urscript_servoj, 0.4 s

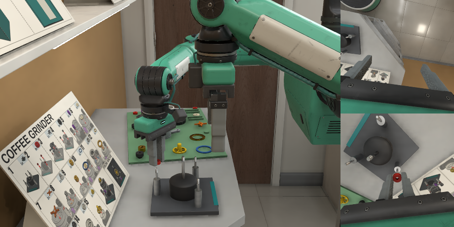R joints 96 -20 -92 55 -83 90 -70, 559 259 999, 0 0 -100, 58 82 0, 19. L joints 166 80 -137 100 -74 115 -162, 430 559 1201, 0 0 -100, 0 100 0, 110. Torso joints 609. Camera 476 1187 1457, 5 -94 -34, -100 -4 -3
servoj([1.6797, -0.3459, -1.6088, 0.9595, -1.4482, 1.5652, -1.2244]) # right
rq_move(211) # right
servoj([2.8945, 1.3917, -2.3950, 1.7423, -1.2979, 2.0154, -2.8219]) # left
rq_move(0) # left
set_torso([0.609])

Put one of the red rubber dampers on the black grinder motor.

servoj([1.6652, -0.3460, -1.6201, 0.9579, -1.4566, 1.5523, -1.2272]) # right
rq_move(223) # right
